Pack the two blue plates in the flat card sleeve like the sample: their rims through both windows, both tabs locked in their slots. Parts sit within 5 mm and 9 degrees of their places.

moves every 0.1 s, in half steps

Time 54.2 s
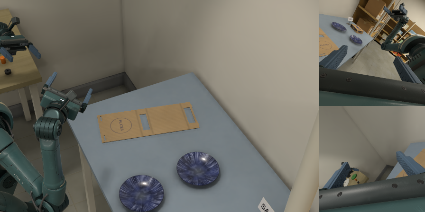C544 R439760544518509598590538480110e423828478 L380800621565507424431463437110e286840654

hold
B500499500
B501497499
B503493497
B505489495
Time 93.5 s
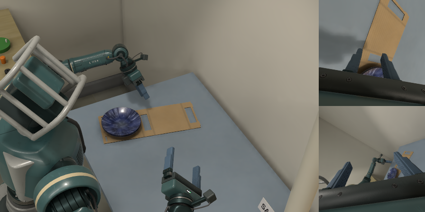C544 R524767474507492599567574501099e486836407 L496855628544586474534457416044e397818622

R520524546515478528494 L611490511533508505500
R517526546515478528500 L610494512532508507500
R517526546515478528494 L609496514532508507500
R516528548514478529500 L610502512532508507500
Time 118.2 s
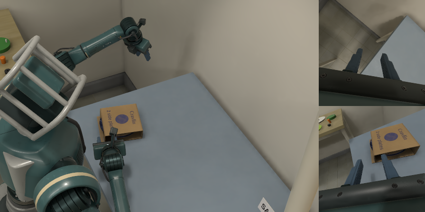C544 R456846562478541588597503523044e484851446 L490838671523593529579500438044e413807624

done
